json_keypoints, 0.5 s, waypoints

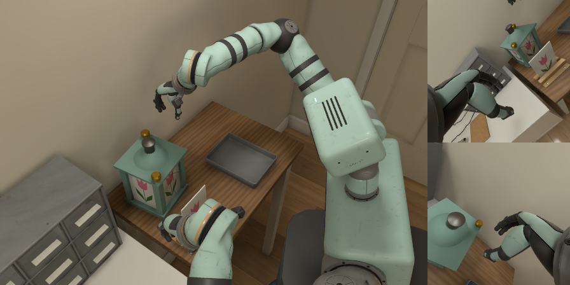R 580 -182 294, -1 0 -100, 91 -41 -1, 44, tips 13 10 105, 20 67 106, 5 67 105. L 442 176 263, -1 0 -100, -91 41 1, 44, tips 13 -10 105, 20 -67 106, 5 -67 105. Base. Camera 282 552 990, 16 -67 -72, -97 -23 0
{"right": {"points": [580.6, -183.0, 414.1, 550.8, -169.3, 294.3, 609.1, -195.5, 293.9], "thumb": [12.8, 10.4, 104.6], "index": [19.8, 67.1, 105.6], "middle": [5.2, 66.8, 105.4]}, "left": {"points": [442.6, 175.6, 382.8, 412.8, 188.9, 263.0, 471.0, 162.8, 262.6], "thumb": [12.9, -10.4, 104.6], "index": [19.8, -66.8, 105.5], "middle": [5.3, -66.8, 105.3]}, "base": [0.0, 0.0, 0.000]}

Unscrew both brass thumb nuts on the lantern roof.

{"right": {"points": [608.4, -182.2, 393.7, 590.5, -163.9, 273.7, 625.8, -200.3, 273.6], "thumb": [12.8, 16.3, 104.1], "index": [19.8, 61.6, 105.1], "middle": [5.2, 62.0, 104.9]}, "left": {"points": [479.2, 118.8, 374.7, 461.0, 136.7, 254.8, 496.3, 100.5, 254.7], "thumb": [12.9, -16.3, 104.1], "index": [19.8, -62.2, 105.1], "middle": [5.3, -62.2, 104.8]}, "base": [0.1, 0.2, 0.000]}
